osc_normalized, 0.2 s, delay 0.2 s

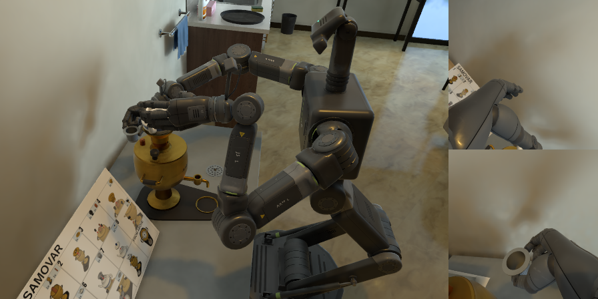R 691 -13 227, 6 81 -58, 100 -6 0, 24, tips 15 19 124, 14 71 125, 7 45 63, -10 42 56, -22 41 51. L 491 243 515, 73 -64 -24, -66 -75 -1, 96, tips 15 12 123, 21 -106 124, 4 -106 125, -13 -107 122, -28 -104 102. Base. Camera 274 960 921, 6 -80 -60, -99 -12 6

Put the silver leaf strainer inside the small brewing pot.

[-0.081, 0.062, 0.259, -0.002, 0.001, 0.057, 0.82, 0.000, 0.000, 0.000, 0.000, 0.000, 0.000, 0.000, 0.000, 0.000, 0.000, 0.000, 0.000, 0.000, 0.000, 0.000, 0.000, 0.000, 0.000, 0.000, 0.000, 0.000, -1.00, 0.000, 0.000, 0.000, 0.000, 0.000, 0.000, 0.000, 0.000, 0.000, 0.000, 0.000, 0.000, 0.000, 0.000, 0.000, 0.000, 0.000, 0.000]
